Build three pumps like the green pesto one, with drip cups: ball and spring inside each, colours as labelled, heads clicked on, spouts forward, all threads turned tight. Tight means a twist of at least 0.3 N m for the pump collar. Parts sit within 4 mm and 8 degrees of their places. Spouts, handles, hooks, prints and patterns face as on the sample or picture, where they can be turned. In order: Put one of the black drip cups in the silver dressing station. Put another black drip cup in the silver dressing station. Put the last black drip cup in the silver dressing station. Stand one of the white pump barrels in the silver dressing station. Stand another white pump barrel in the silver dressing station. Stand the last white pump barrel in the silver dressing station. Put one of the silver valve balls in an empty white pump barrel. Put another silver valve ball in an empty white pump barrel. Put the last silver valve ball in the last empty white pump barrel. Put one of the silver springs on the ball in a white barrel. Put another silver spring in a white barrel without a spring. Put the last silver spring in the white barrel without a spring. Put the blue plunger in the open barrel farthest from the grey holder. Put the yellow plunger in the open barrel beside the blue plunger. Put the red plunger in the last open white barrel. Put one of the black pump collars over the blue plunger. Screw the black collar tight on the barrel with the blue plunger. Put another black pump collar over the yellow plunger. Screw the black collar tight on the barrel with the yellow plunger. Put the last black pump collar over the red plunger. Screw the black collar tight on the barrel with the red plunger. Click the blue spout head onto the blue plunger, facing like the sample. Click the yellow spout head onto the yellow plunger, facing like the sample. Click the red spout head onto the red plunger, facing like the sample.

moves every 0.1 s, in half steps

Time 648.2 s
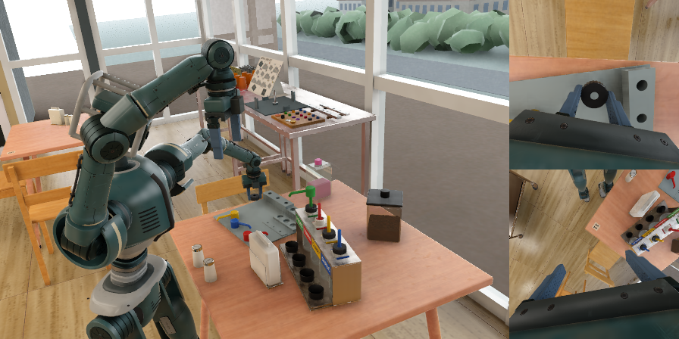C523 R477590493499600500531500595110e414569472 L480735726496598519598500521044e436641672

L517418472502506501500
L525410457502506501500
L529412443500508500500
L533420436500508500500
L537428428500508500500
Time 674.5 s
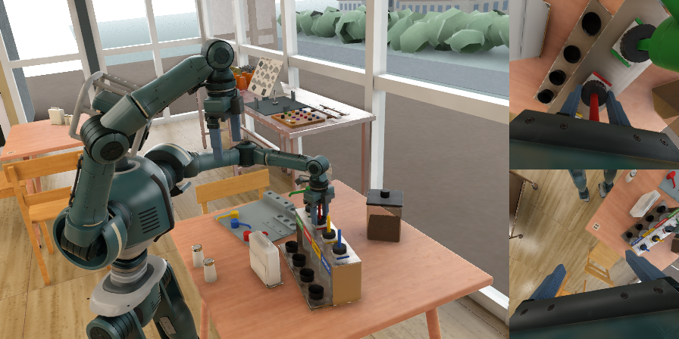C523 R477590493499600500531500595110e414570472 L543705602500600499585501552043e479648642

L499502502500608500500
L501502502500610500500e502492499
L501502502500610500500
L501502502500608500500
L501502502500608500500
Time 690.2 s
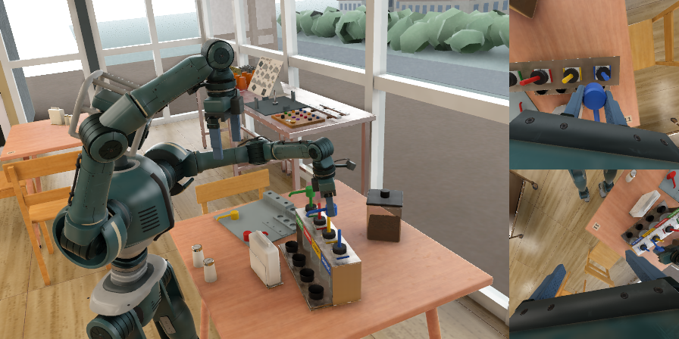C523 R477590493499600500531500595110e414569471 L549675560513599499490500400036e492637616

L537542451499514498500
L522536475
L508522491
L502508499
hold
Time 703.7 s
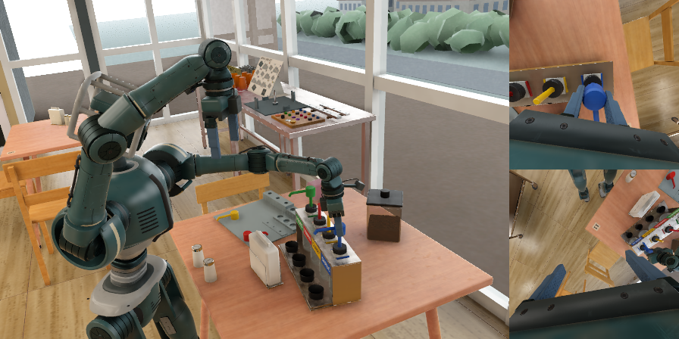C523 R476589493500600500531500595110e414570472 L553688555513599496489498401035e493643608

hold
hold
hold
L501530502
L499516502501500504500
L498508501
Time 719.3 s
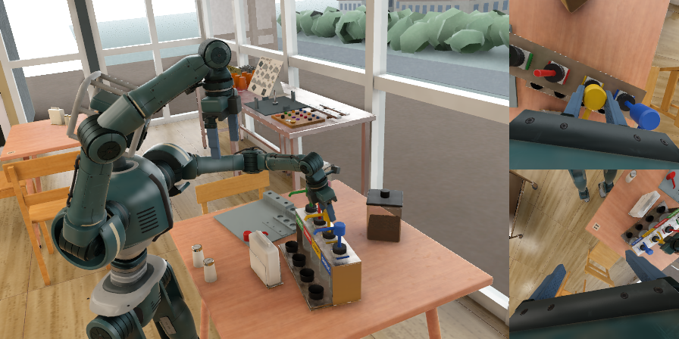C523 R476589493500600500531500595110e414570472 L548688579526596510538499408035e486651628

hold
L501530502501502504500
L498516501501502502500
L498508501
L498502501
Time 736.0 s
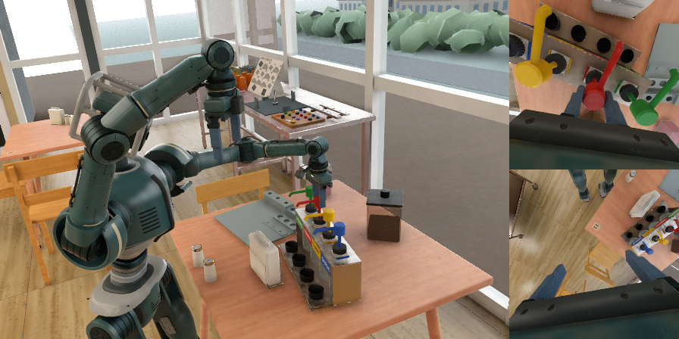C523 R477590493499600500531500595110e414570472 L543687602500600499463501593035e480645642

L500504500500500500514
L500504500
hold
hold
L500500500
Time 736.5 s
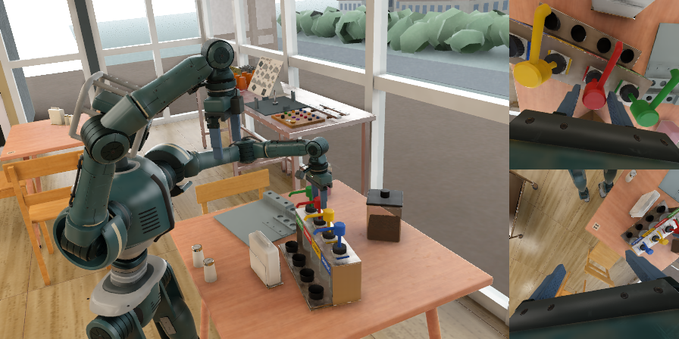C523 R477590493499600500531500595110e414570472 L543688602500600499463501593049e480645642

L500488500
L500472500
L499444498
L500422500e510466491
L500410500e511462488
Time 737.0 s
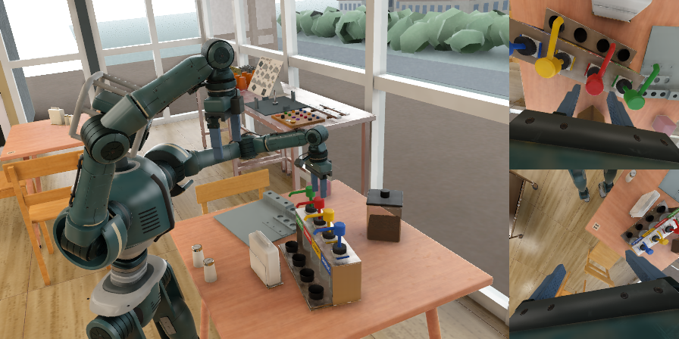C523 R477590493499600500531500595110e414570472 L543674602500600499463501593049e481641641

L500414500e510464484
L500434500e509466487
L500458500e504470493
L500480500502500499500e499482498
Le500490500
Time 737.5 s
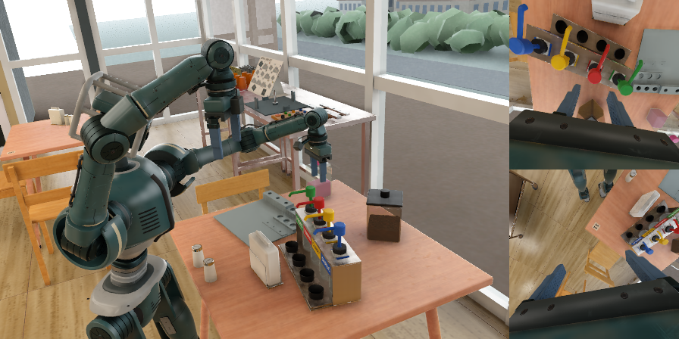C523 R477590493499600500531500595110e414570472 L543662602500600499463501593049e482633638

hold
hold
hold
hold
hold
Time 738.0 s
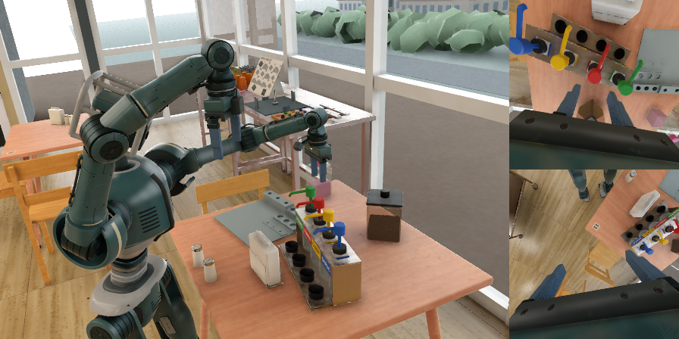C523 R477590493499600500531500595110e414569472 L543662602500600499463501593049e482632638

hold
hold
hold
hold
hold
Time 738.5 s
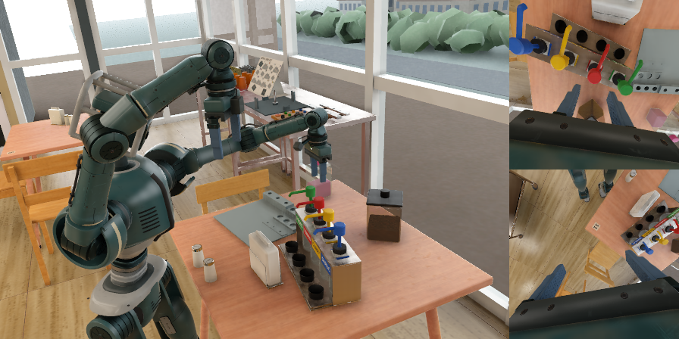C523 R477590493499600500531500595110e414569472 L543662602500600499463501593049e482632638

done
